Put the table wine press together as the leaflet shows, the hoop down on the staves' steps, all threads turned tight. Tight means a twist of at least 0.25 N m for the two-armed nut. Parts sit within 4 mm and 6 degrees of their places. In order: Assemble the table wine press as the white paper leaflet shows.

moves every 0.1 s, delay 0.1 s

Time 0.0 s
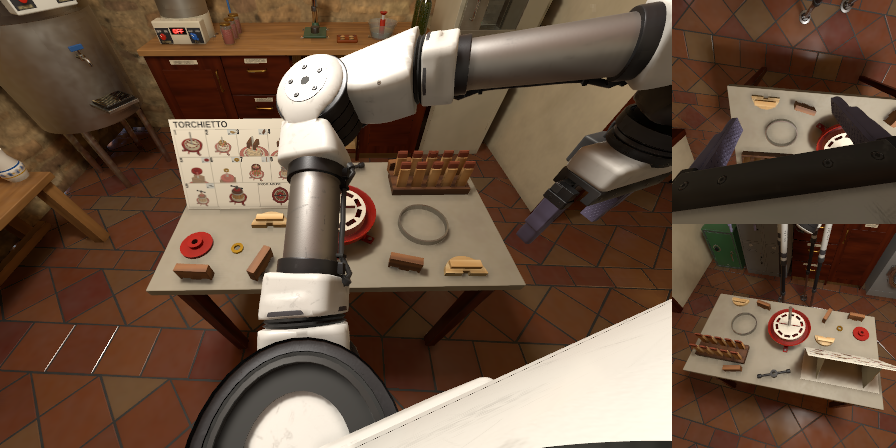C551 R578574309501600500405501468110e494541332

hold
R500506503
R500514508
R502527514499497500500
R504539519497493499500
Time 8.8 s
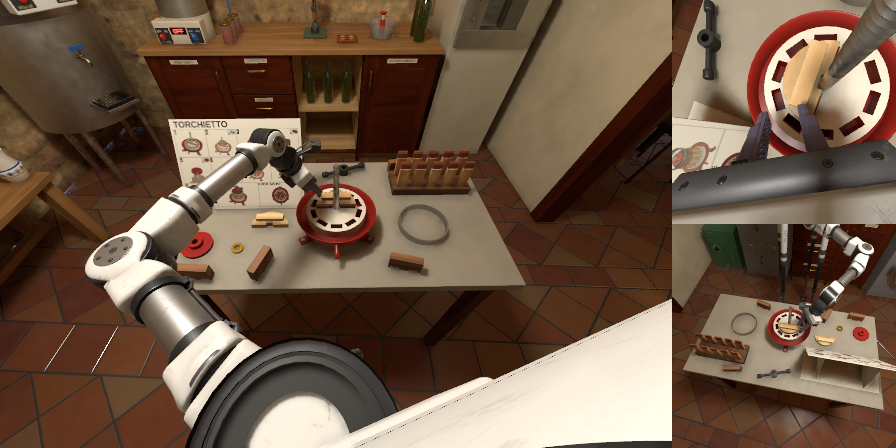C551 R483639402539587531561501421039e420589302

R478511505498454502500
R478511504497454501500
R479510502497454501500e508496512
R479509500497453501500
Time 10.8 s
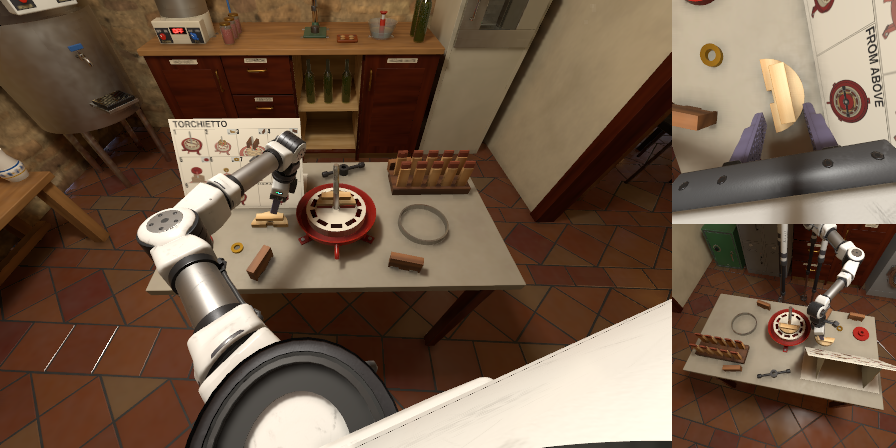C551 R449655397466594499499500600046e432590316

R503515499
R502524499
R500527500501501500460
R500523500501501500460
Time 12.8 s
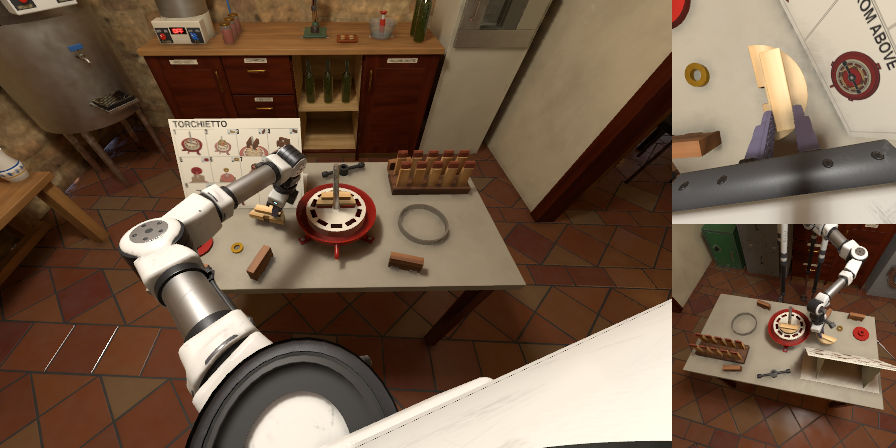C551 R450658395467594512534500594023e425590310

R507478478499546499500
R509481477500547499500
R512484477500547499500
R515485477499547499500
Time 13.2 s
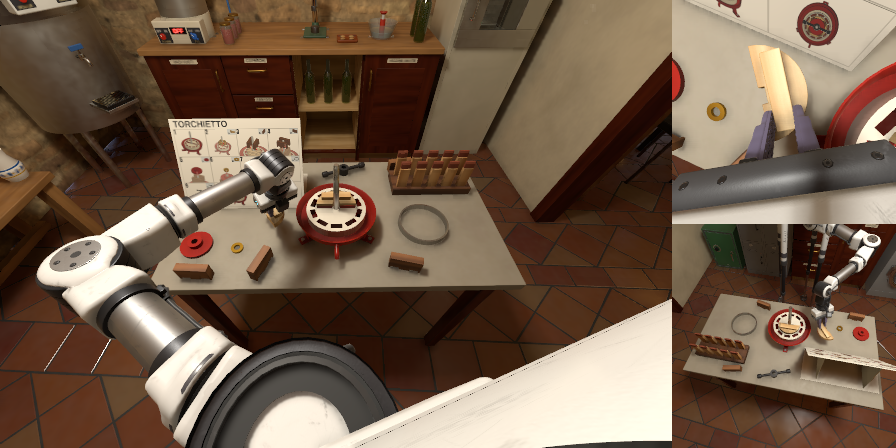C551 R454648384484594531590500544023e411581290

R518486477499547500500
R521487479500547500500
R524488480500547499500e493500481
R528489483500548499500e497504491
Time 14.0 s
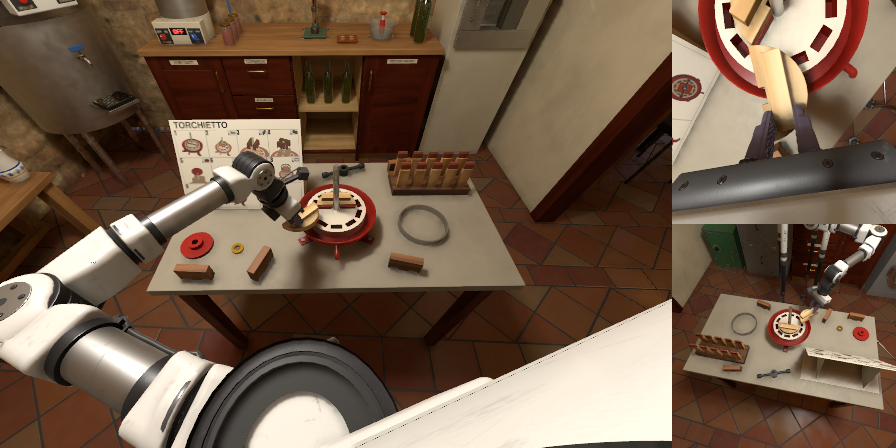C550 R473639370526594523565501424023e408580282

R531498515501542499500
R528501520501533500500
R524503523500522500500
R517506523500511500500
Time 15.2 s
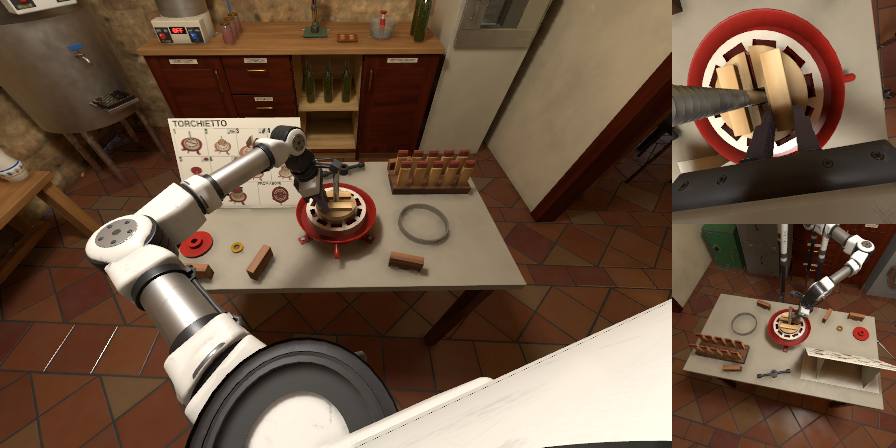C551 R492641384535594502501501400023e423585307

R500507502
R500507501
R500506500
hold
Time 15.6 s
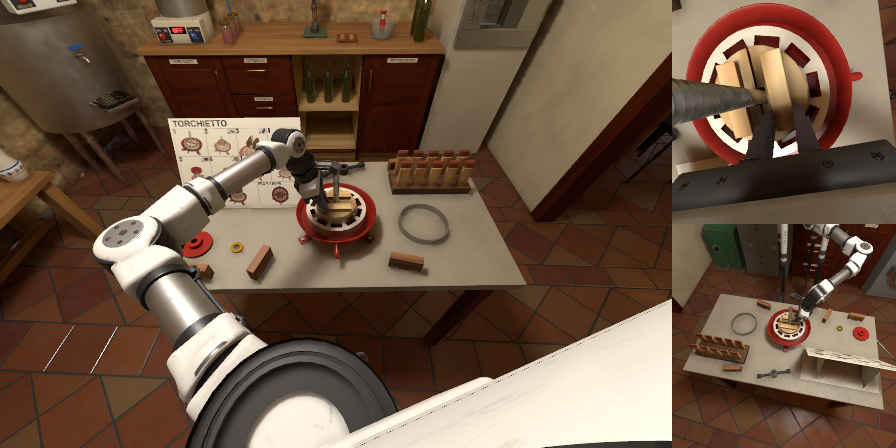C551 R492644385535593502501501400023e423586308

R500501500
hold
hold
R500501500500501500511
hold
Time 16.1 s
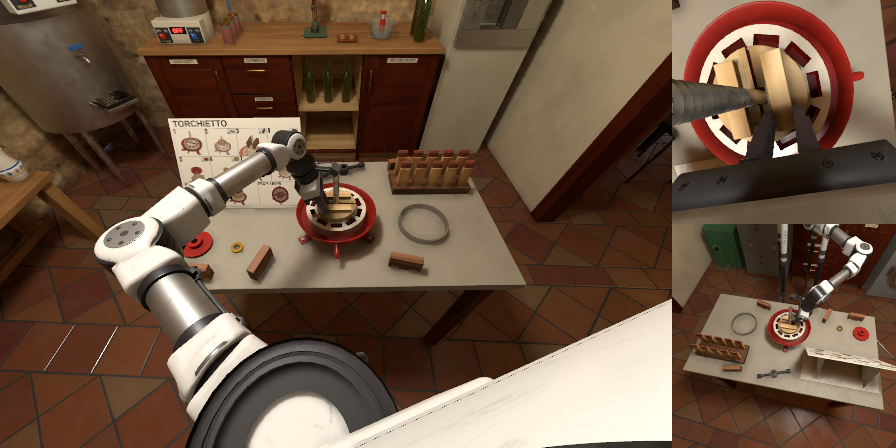C551 R492644385535594502501502400023e423586308

hold
hold
hold
hold
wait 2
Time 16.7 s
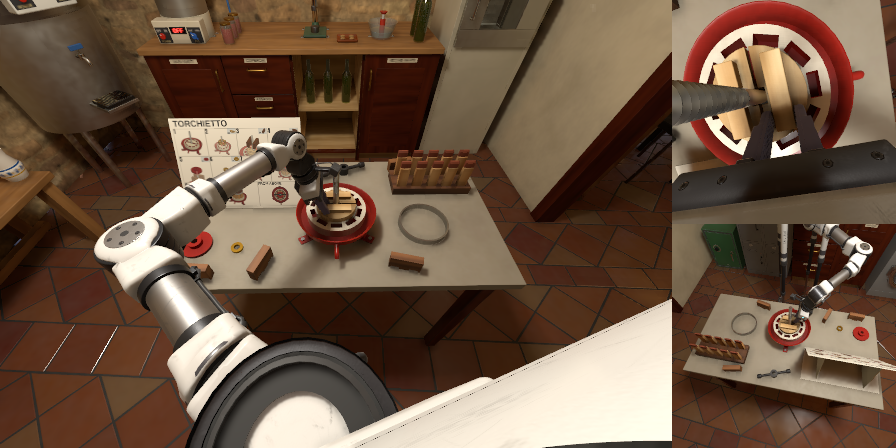C551 R492644385535594502500502400034e423586308

hold
hold
R498490499
R494480498
R480477492
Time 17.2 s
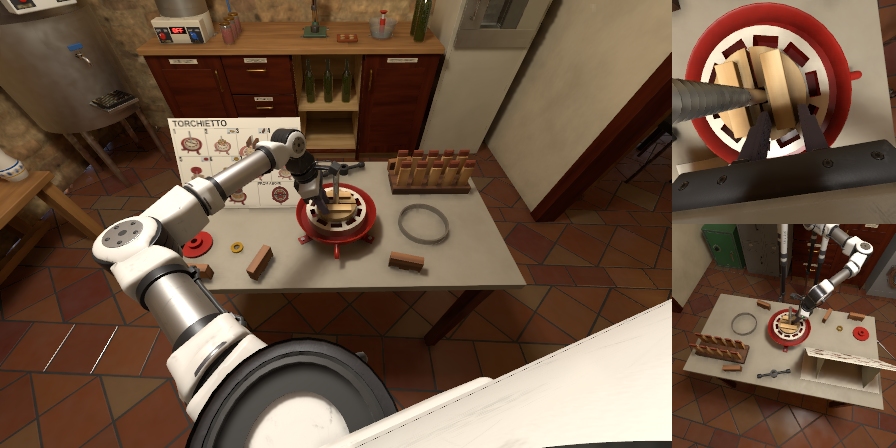C551 R491640385535594502500502400034e423584307

R465481486
R451491480500501499500
R443499477499501499512
R440505475499502499500
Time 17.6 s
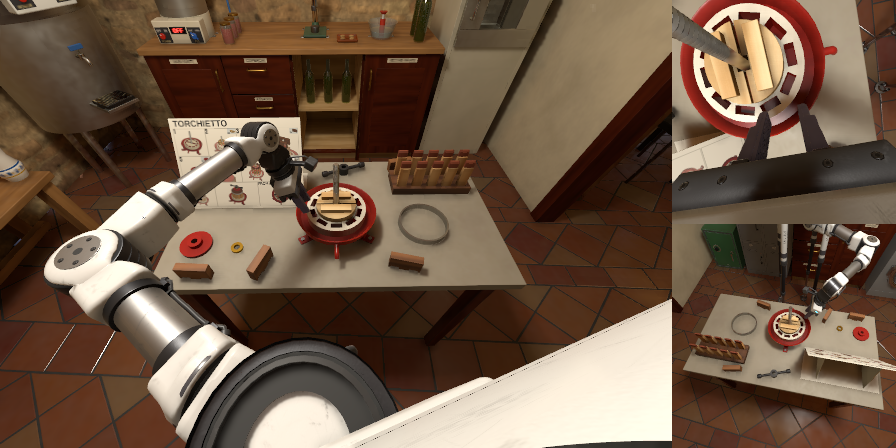C551 R472636377536593501500502400034e414583294

R441508475499502500500
R441510475499502500500
R440510475499503500500
R440510476
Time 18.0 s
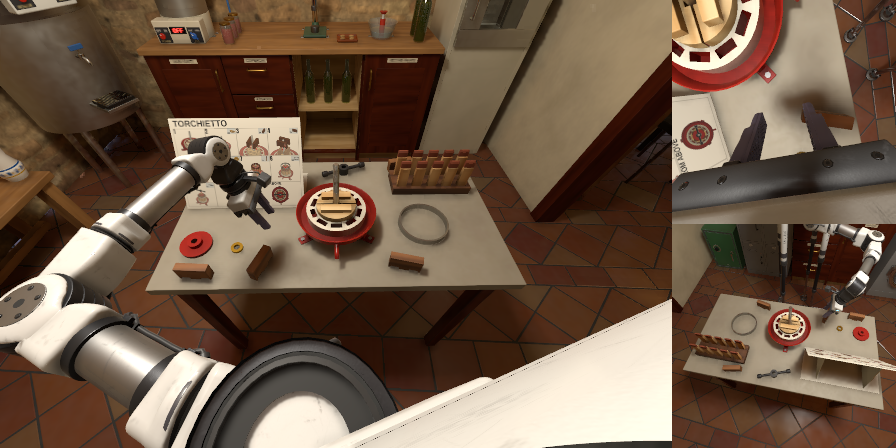C551 R446639367536593499496501400046e407585278

R440510476
R440509476
R440508476
R441509475
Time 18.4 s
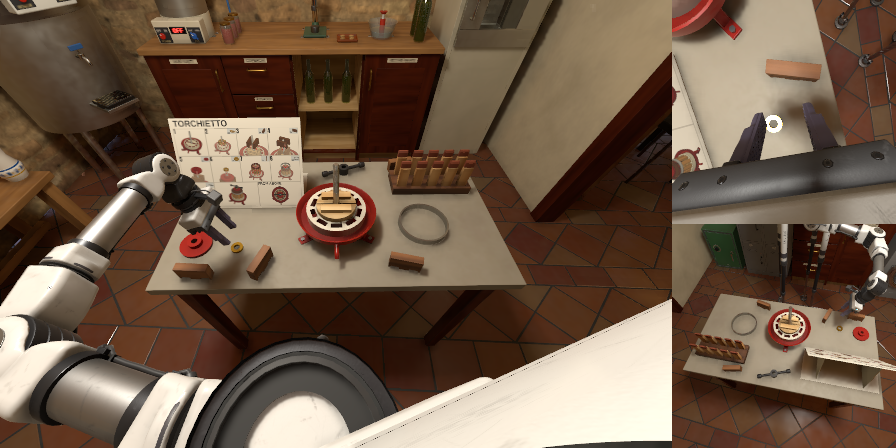C551 R424643358536593499495501400046e404586269

R441509476
R443510477
R449512479
R463514484
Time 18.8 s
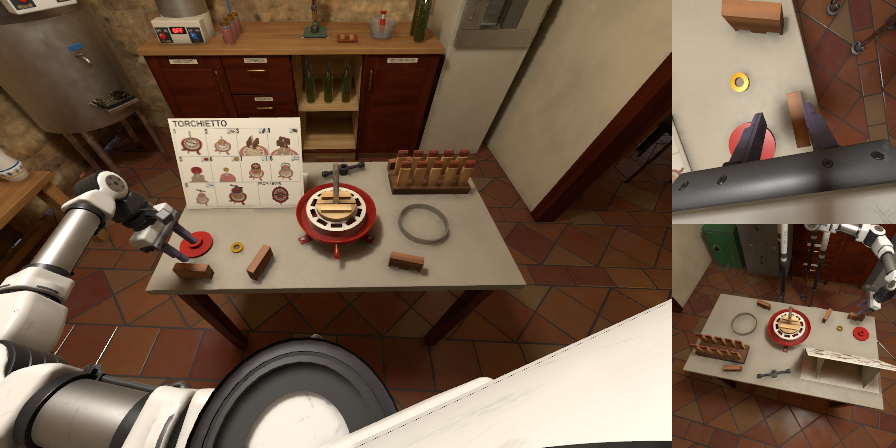C551 R396648347536593499496500400046e403588262

R478513491
R490508496
hold
hold
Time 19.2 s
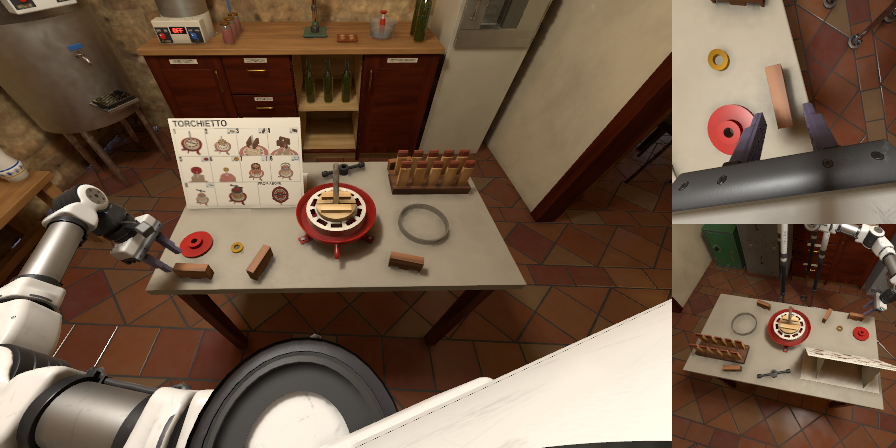C551 R390651344536593499495500400046e403589262

hold
R499507503
R498515505500501500500
R499524505
R499529503500500500460
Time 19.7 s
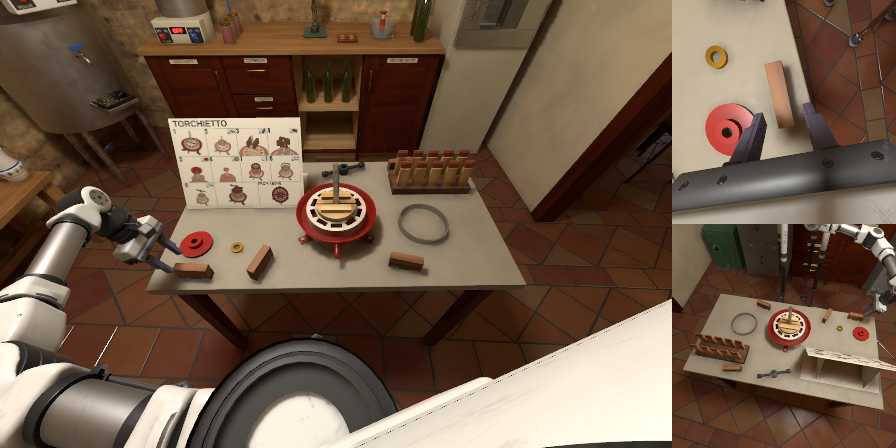C551 R390655345536593498495500400046e404592264

R500525501500500500460
R500517500500500500460
R500508500
hold
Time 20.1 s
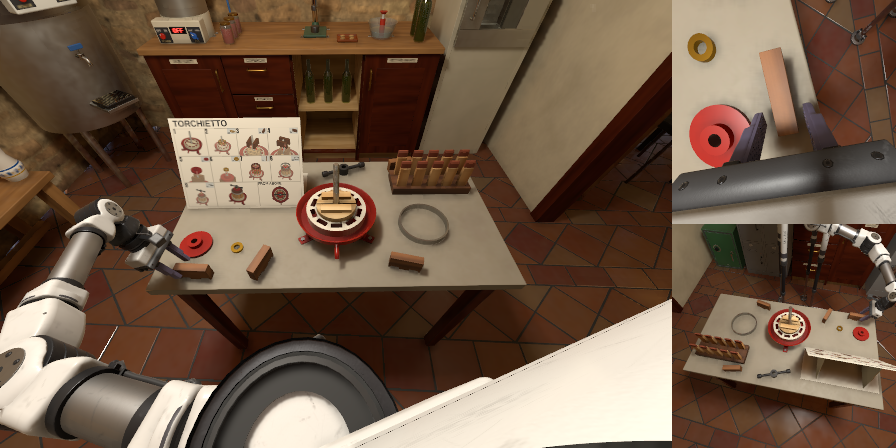C551 R389665346536593498495500400042e405595266

R500500500500500500465
R500500500
hold
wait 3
R503489499
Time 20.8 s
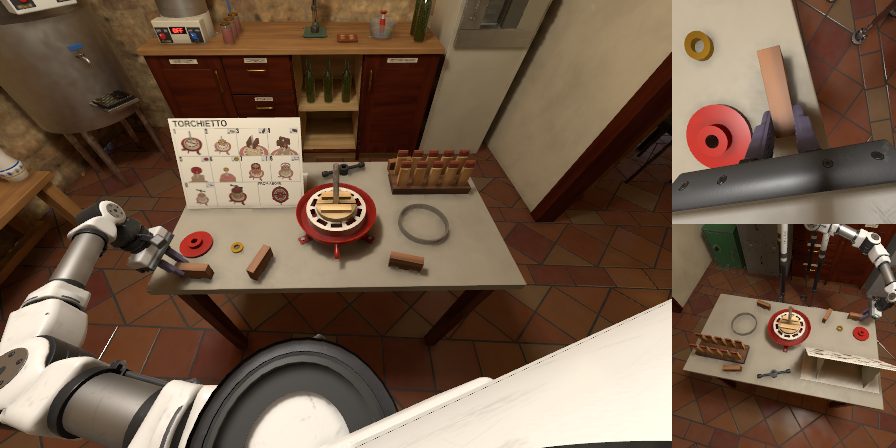C551 R389665346536593498495500400023e405596266

R509478499
R527472498
R546472497
R558475497
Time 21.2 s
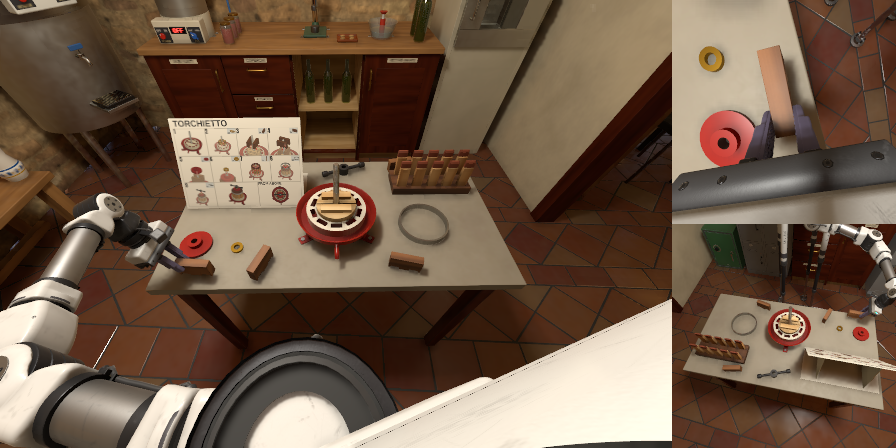C551 R398656345535593498495500400023e403591259

R563479499
R566482501
R566483503
R566484505
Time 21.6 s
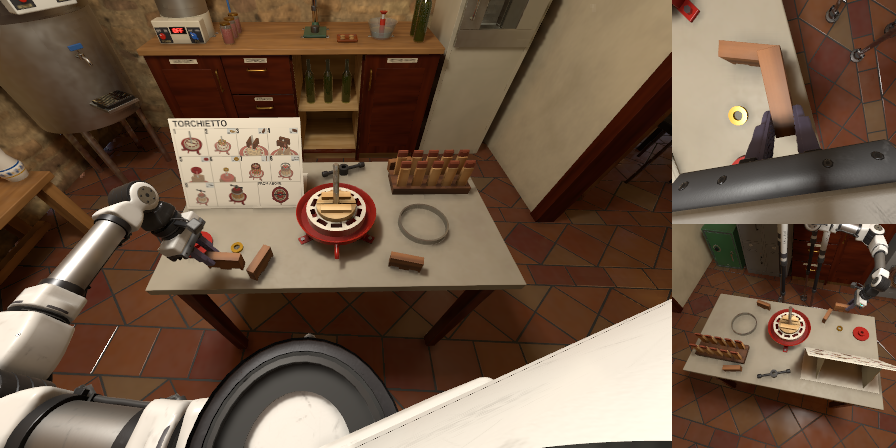C551 R421648345535594498495500400023e403589255

R566484507500498500500
R565484510500490500500
R564484512500480499500e502497516
R564484516500471499500e503497520
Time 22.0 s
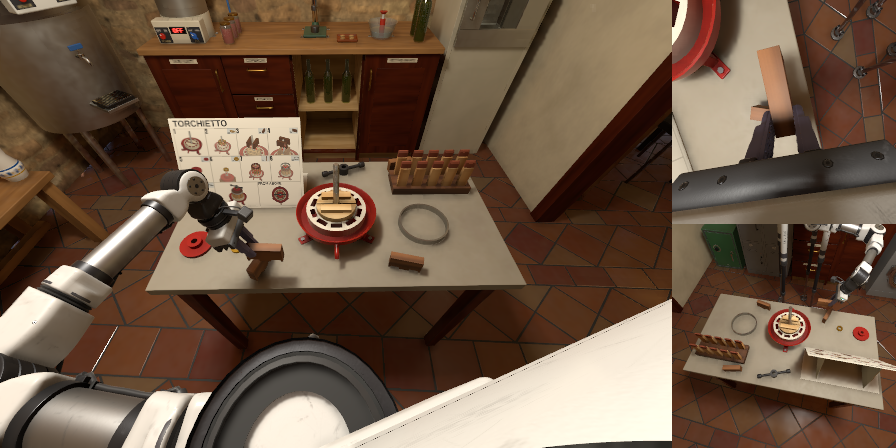C551 R449642347535594500501500400023e403586260

R563484519500464499500
R560485521500460500500
R556485523501459500500
R553485526501459500500
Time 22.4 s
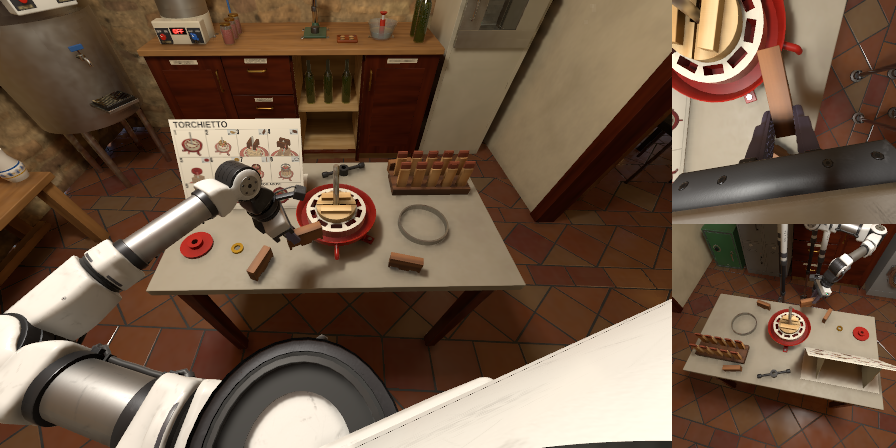C551 R475636354531594517548500413023e404583271

R551486529501459499500e523481558
R549488534501459500500e530485564
R545490540501461500500
R534494542501466500500
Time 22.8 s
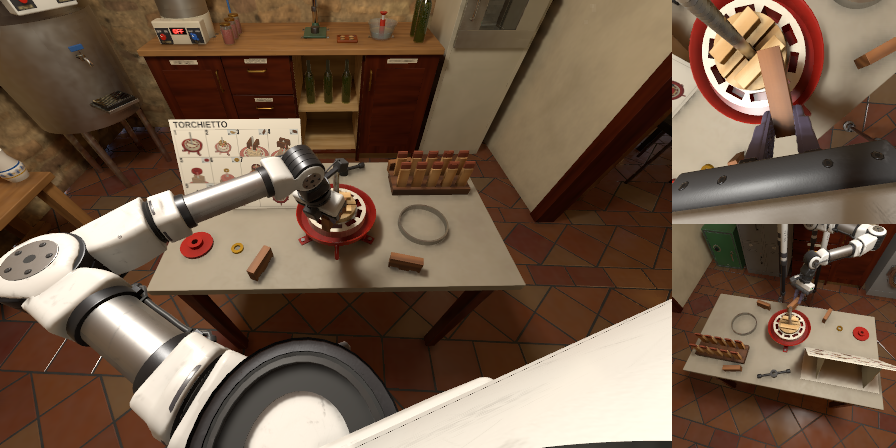C551 R497630366516593532589500455023e414575295

R521500541501472500500
R508506534501480500500
R499510523501487500500
R496509512501493500500
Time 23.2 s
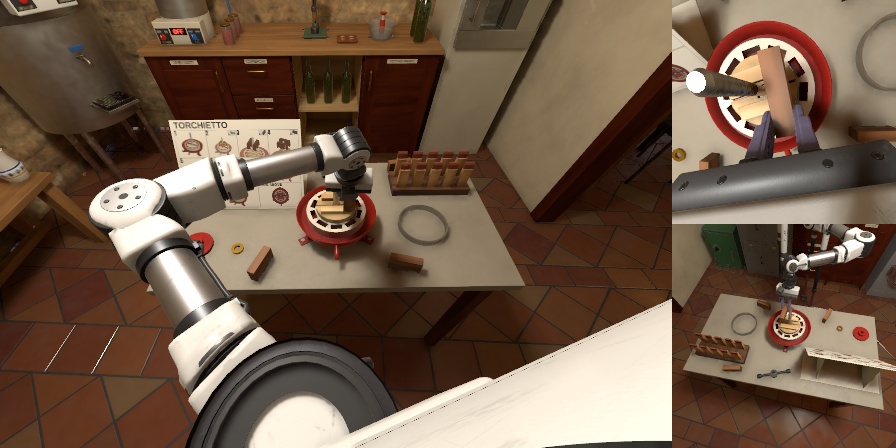C551 R508631384502593536600499497023e430573315

R497504504
hold
hold
R499501500
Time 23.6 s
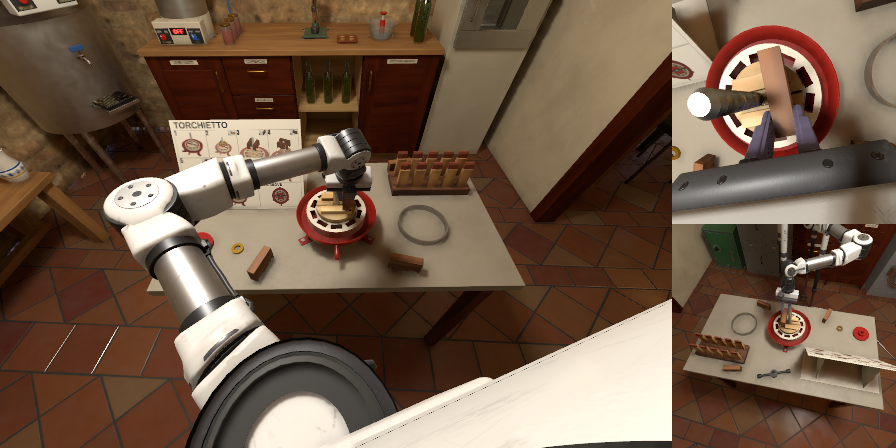C551 R507633386500593537600499501023e430574316

R499504500
R498508500500499501500
R499509500
R500508500
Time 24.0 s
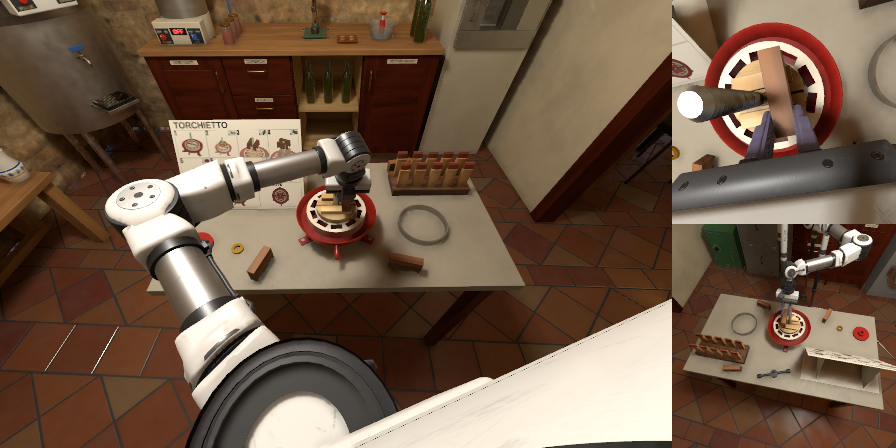C551 R506635386499593537600500502023e430574316

R500507500
R500506500
R500504500
hold
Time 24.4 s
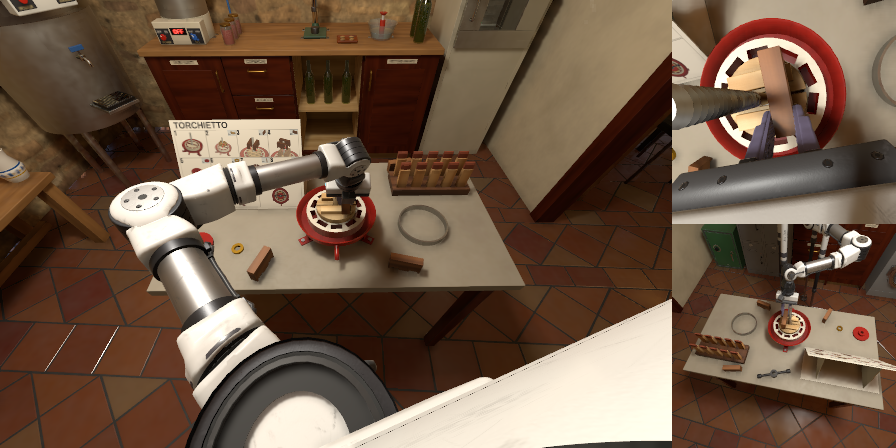C551 R506638386499593538600500502023e431576316

hold
R500501499500500500511
hold
hold
hold
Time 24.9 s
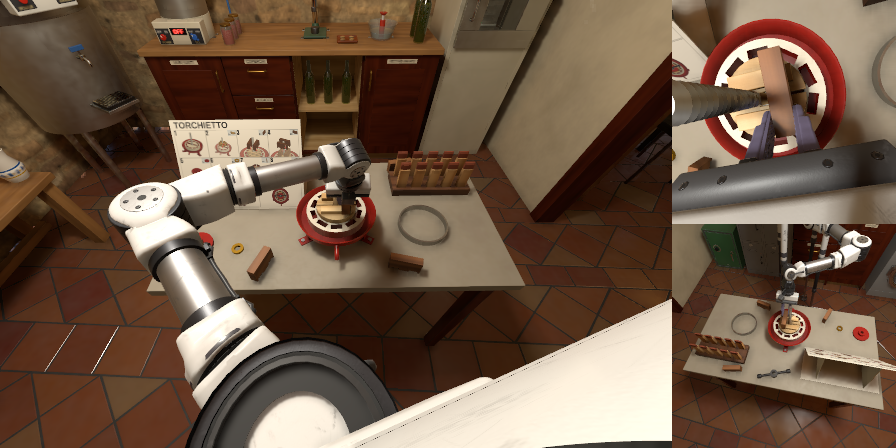C551 R506638386499592538600500502023e430576316

hold
hold
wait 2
R500490499
R498480495
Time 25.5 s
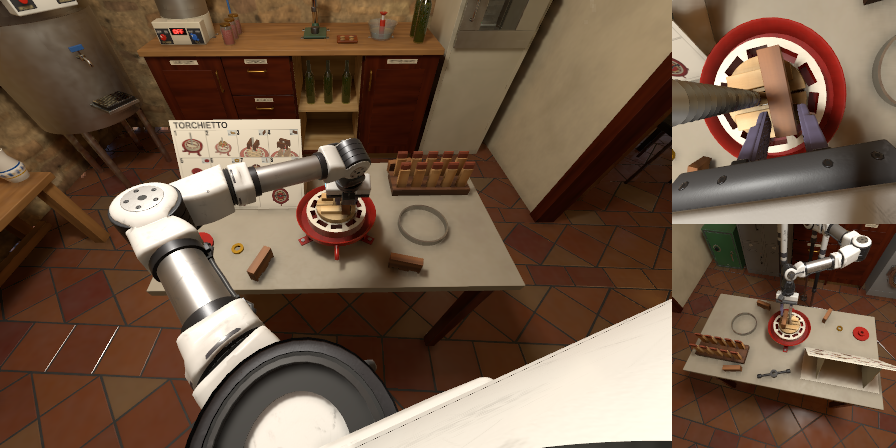C551 R506638385499593538600500502034e430575316

R491477481
R482482467
R469494459500501500500
R457505458500503500512
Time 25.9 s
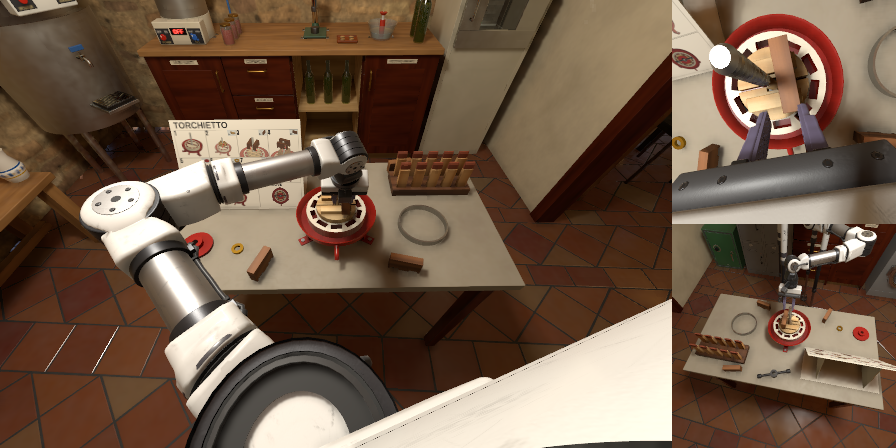C551 R503630378499593538600500502034e425572310

R449514462501509500500
R446517469502516500500
R444519474502520499500
R443520477503520499500
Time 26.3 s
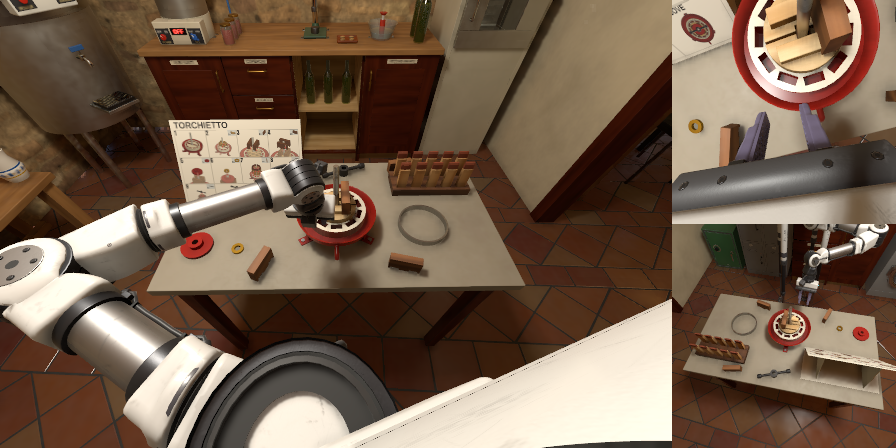C551 R479635361505591540599501485046e406575275

R443521479503516499500
R443521480502512499500
R445522480501507499500
R449523480
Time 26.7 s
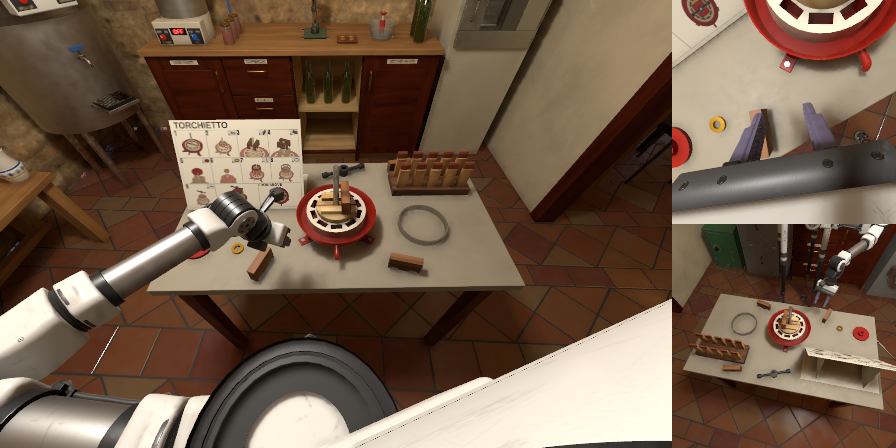C551 R458643353515590541594500465046e402579253

R463521484
R478516489
R490509495
hold
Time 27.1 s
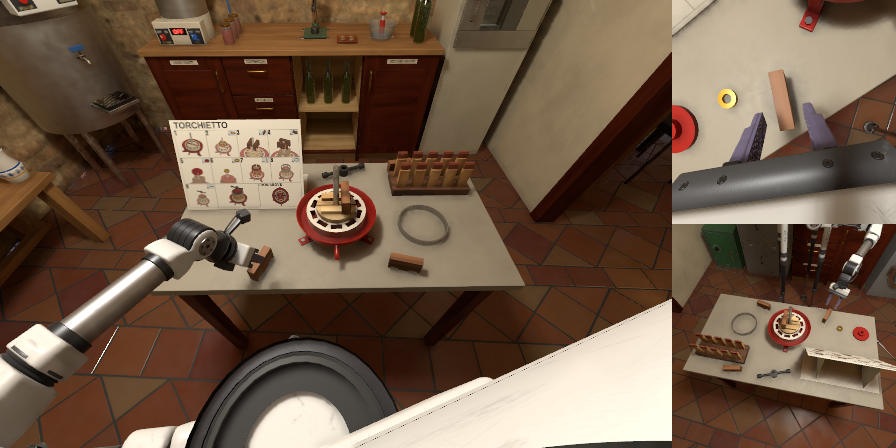C551 R441651347516590541593500463046e403583238

R500501500
hold
R500501500
R500507501
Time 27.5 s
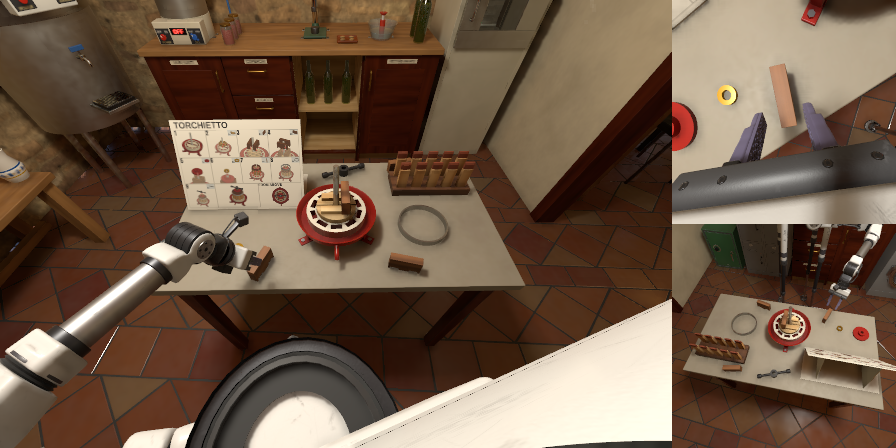C551 R440652346516590541593500463046e403583238

R501515501
R501523501
R500528500499500500460
R500524500500500500460
